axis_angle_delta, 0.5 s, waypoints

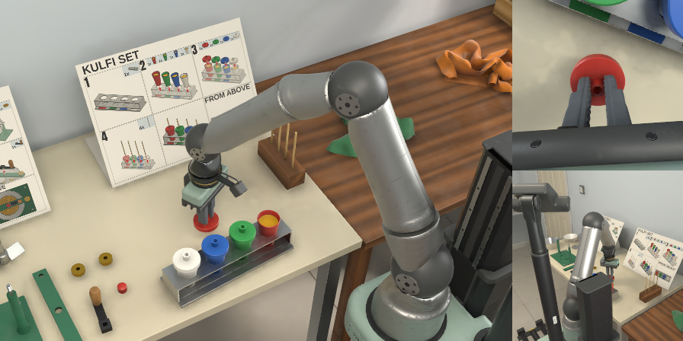R 297 -396 66, 0 0 -100, 87 50 0, 13. Base. Camera 759 550 1299, -37 -59 -72, -87 49 4

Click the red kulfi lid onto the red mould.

position: -6.3 5.2 8.5; rotation: 0.90 0.34 -0.25 0.2; gripper: 0.0
base: 0.0 0.0 0.0
